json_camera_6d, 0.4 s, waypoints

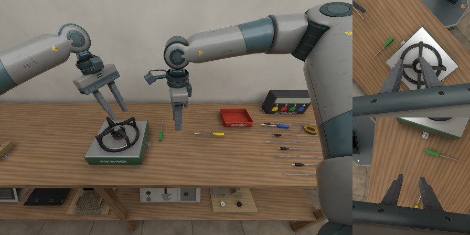R 4 19 561, 0 76 65, -12 -65 75, 42. L -221 -18 555, 25 78 58, -56 60 -56, 42. Base. Head -15 40. Camera 539, 0 -76 -65
{"right": {"position": [0.004, 0.019, 0.561], "rotation": [-0.993, 0.080, -0.088, -0.119, -0.648, 0.752], "gripper": 0.042}, "left": {"position": [-0.221, -0.018, 0.555], "rotation": [0.785, 0.183, -0.591, -0.565, 0.602, -0.564], "gripper": 0.042}, "base": [0.000, 0.000, 0.000], "head": [-0.255, 0.701]}

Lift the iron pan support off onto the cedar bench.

{"right": {"position": [0.004, 0.020, 0.561], "rotation": [-0.993, 0.079, -0.089, -0.119, -0.648, 0.752], "gripper": 0.042}, "left": {"position": [-0.279, -0.031, 0.581], "rotation": [0.708, 0.457, -0.539, -0.706, 0.459, -0.539], "gripper": 0.042}, "base": [0.000, 0.000, 0.000], "head": [-0.254, 0.701]}
